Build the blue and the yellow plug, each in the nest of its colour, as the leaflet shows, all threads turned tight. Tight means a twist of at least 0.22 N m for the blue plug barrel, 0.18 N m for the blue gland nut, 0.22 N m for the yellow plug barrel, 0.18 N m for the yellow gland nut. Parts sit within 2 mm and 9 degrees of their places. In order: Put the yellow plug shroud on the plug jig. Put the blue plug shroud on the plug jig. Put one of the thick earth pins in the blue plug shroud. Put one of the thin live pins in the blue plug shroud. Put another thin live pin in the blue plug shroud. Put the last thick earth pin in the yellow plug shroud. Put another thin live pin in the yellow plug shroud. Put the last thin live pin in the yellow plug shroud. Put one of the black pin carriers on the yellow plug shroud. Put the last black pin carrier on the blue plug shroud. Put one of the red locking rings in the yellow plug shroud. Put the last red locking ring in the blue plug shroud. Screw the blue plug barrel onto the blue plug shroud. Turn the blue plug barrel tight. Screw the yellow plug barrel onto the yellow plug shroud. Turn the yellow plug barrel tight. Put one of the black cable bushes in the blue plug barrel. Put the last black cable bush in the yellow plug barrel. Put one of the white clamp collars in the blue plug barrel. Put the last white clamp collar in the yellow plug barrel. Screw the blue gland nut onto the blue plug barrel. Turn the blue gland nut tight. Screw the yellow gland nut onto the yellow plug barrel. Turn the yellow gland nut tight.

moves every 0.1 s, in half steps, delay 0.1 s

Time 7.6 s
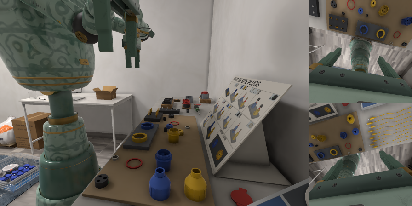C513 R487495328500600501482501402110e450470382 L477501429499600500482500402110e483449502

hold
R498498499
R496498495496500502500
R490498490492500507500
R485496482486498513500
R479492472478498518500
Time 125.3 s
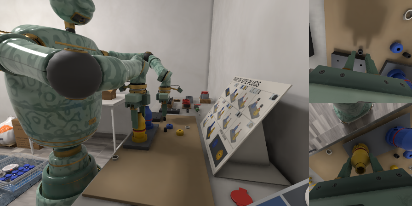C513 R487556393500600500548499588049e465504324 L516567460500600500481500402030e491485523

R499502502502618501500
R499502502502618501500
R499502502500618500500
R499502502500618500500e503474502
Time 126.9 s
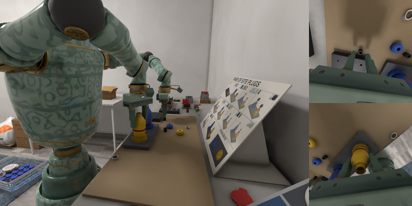C513 R487556393500600501427500432049e468476327 L516567460500600500481500402030e491485523

hold
hold
R498502499500498500512
hold
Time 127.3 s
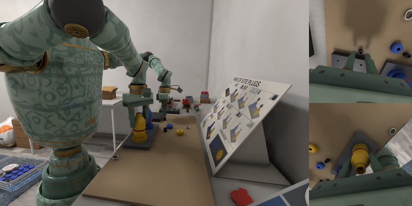C513 R487556393500600501423500436049e468475328 L516567460500600500481500402030e491485523

hold
R500498500
R500498500500492500500
R500498500500450500500
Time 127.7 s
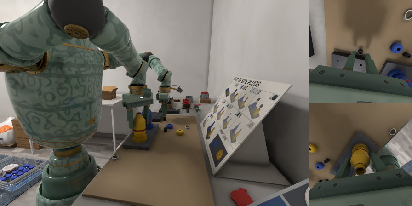C513 R487557393500600501424500435061e468475328 L516567460500600500481500402030e491485523

R497500501500406500500e500532491
R497500501500384500500
R499500502500380500500
R500498500500382500500
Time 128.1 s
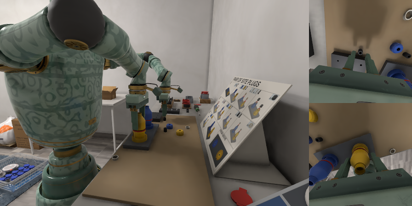C513 R486557393500600501483501401061e468480326 L516567460500600500481500402030e491485523

R498498499500382500500
R498500499500382500500e497538494
R499500502498382499500
R500500500500382500500
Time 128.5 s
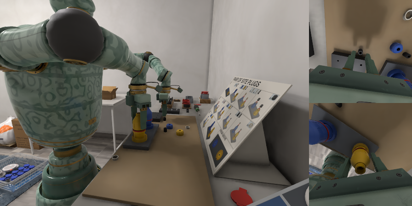C513 R486557393499600501566501424061e467488324 L516567460500600500481500402030e491485523

R500500500500382500500
R500500500500382500500
R497500501500382500500
R498500499500382500500e495540497
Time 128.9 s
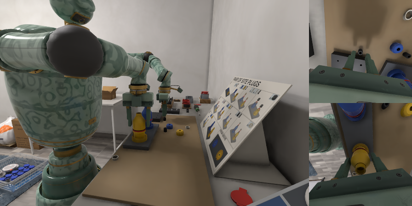C513 R487557393499600500600501503061e467494324 L516567460500600500481500402030e491485523

R500500500500382500500
R500500500500382500500
R499498502500382500500
R497498501501382498500
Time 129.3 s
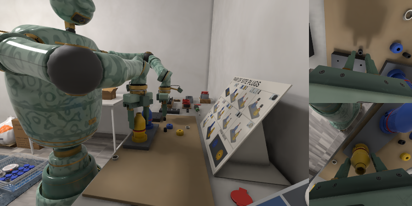C513 R487557393499600500561500579061e466502324 L516567460500600500481500402030e491485523

R498500499501382498500
R500500500500382500500e493538505
R499500502500382500500
R499500502500380500500
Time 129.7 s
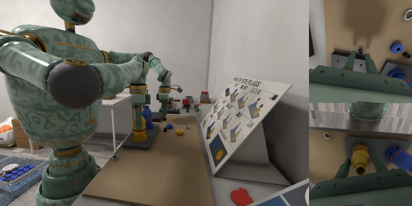C513 R487557394500600501477499597061e464509324 L516567460500600500481500402030e491485523

R498500499498390499460
R498500499500432500460e494524506
R499500502500474500460
R500500500500496500490
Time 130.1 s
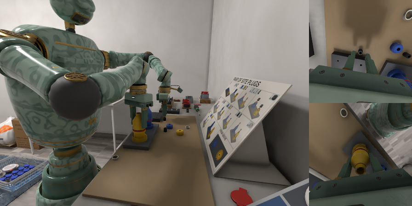C513 R486557393500600501423499564049e463515326 L516567460500600500481500402030e491485523

R500500500500510500490
R500500500500550500490
R498500499500594500500
R498500499500614500500e507470492
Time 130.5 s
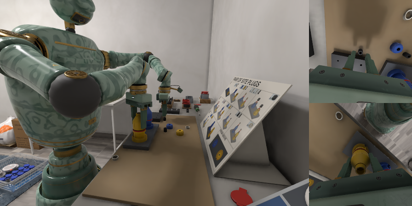C513 R487557394500600501442499581049e463514326 L516567460500600500481500402030e491485523

R498500499500618500500
R499500502500620500500
R500500500500618500500
R498500499500618500500e504472498
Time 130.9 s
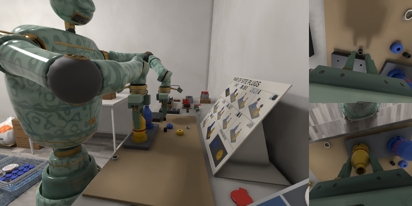C513 R486557393500600501526500597049e465506324 L516567460500600500481500402030e491485523

R498500499498620499500
R498500499498618499500
R498500499500618500500
R498500499500618500500
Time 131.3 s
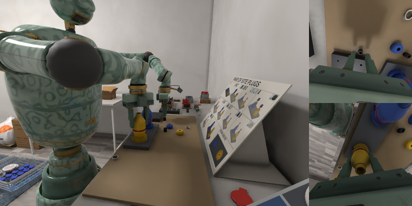C513 R486557393500600501591500541049e466499323 L516567460500600500481500402030e491485523

R498500499500618500500e503474502
R498500499499618502500
R498500499499616502500
R497500501500618500500
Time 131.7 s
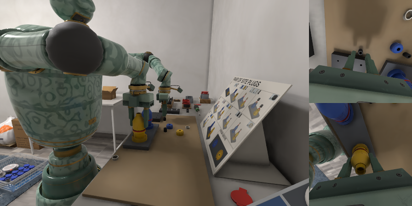C513 R487557393500600501590500455049e467493324 L516567460500600500481500402030e491485523

R497500501500620500500
R497500501499620502500
R497500501499618502500
R497500501500618500500e502474508
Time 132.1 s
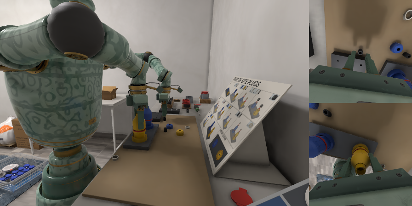C513 R487557393500600500521500402049e468485325 L516567460500600500481500402030e491485523

R497500501500618500500
R497500501502618501500
R497500501502610501500
R497500501500568500500
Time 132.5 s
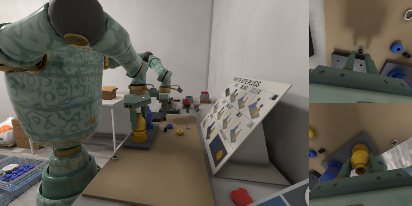C513 R487557393500600501439501421049e468478327 L516567460500600500481500402030e491485523

R497500501500524500500
hold
hold
R497500501499500502512
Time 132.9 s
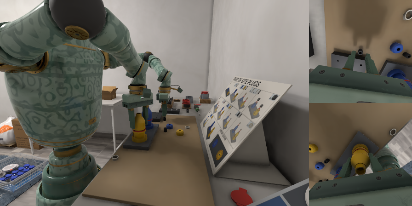C513 R487557393500600500424501435049e468476328 L516567460500600500481500402030e491485523

hold
hold
hold
R500498500503472499500
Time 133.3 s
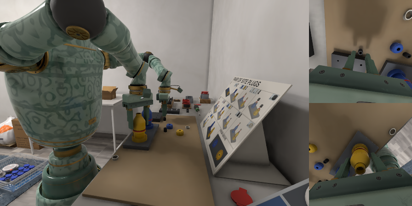C513 R486557393500600500424500435061e468476328 L516567460500600500481500402030e491485523

R500498500502426501500
R500498500500394500500
R500500500500384500500
R500500500500382500500e499540490
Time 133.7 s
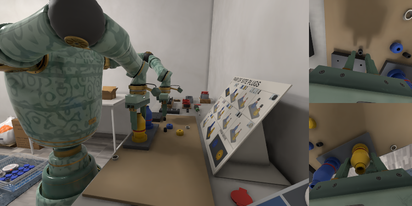C513 R486557393500600501471500404061e468479327 L516567460500600500481500402030e491485523

R500500500500380500500
R498500499500382500500
R497500501500382500500
R499500502500382500500
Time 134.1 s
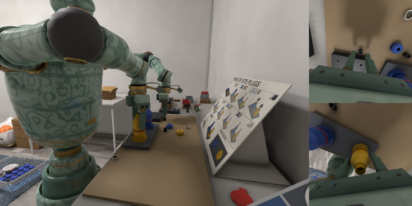C513 R486557393499600501557501418061e467487325 L516567460500600500481500402030e491485523

R500498500500382500500
R498498499500382500500
R498500499501382498500e495538497
R500500500501384498500
